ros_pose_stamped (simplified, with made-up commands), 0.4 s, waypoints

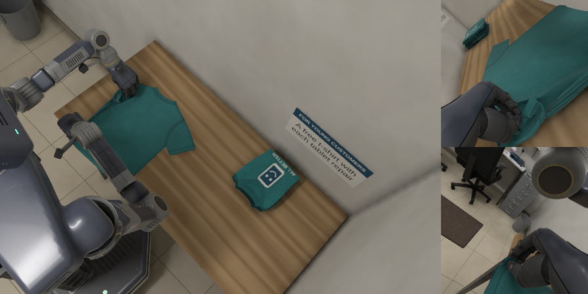R 236 227 837, 0 14 -99, 0 99 14, 0, tips 18 49 120, 23 58 126, 5 53 124, -13 49 122, -27 51 109. L 491 241 822, 0 3 -100, -9 100 3, 0, tips 16 -46 120, 20 -59 125, 4 -56 124, -13 -55 122, -27 -57 109. Base. Camera 100 -472 2163, 34 20 -92, 69 -71 10
right_pose: {position: {x: 0.2359, y: 0.2267, z: 0.8370}, orientation: {x: 0.002, y: -0.998, z: -0.068, w: 0.000}}
right_gripper: {position: 0.0000}
right_thumb: {thumb_x: 0.0181, thumb_y: 0.0487, thumb_z: 0.1205}
right_index: {index_x: 0.0226, index_y: 0.0583, index_z: 0.1262}
right_middle: {middle_x: 0.0054, middle_y: 0.0529, middle_z: 0.1243}
right_ring: {ring_x: -0.0125, ring_y: 0.0491, ring_z: 0.1216}
right_little: {little_x: -0.0272, little_y: 0.0514, little_z: 0.1093}
left_pose: {position: {x: 0.4910, y: 0.2414, z: 0.8217}, orientation: {x: 0.047, y: -0.999, z: -0.015, w: 0.000}}
left_gripper: {position: 0.0000}
left_thumb: {thumb_x: 0.0159, thumb_y: -0.0463, thumb_z: 0.1205}
left_index: {index_x: 0.0203, index_y: -0.0593, index_z: 0.1253}
left_middle: {middle_x: 0.0038, middle_y: -0.0563, middle_z: 0.1239}
left_ring: {ring_x: -0.0127, ring_y: -0.0548, ring_z: 0.1219}
left_little: {little_x: -0.0274, little_y: -0.0566, little_z: 0.1095}
base: {forward: 0.0000, left: 0.0000, turn_left: 0.000}

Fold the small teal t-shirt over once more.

right_thumb: {thumb_x: 0.0201, thumb_y: 0.0753, thumb_z: 0.1040}
right_index: {index_x: 0.0193, index_y: 0.0340, index_z: 0.1150}
right_middle: {middle_x: 0.0048, middle_y: 0.0442, middle_z: 0.1201}
right_ring: {ring_x: -0.0125, ring_y: 0.0496, ring_z: 0.1215}
right_little: {little_x: -0.0271, little_y: 0.0513, little_z: 0.1093}
left_pose: {position: {x: 0.4912, y: 0.2420, z: 0.8239}, orientation: {x: 0.047, y: -0.999, z: -0.016, w: 0.000}}
left_thumb: {thumb_x: 0.0178, thumb_y: -0.0632, thumb_z: 0.1125}
left_index: {index_x: 0.0203, index_y: -0.0431, index_z: 0.1194}
left_middle: {middle_x: 0.0042, middle_y: -0.0500, middle_z: 0.1221}
left_ring: {ring_x: -0.0127, ring_y: -0.0526, ring_z: 0.1219}
left_little: {little_x: -0.0273, little_y: -0.0547, little_z: 0.1095}
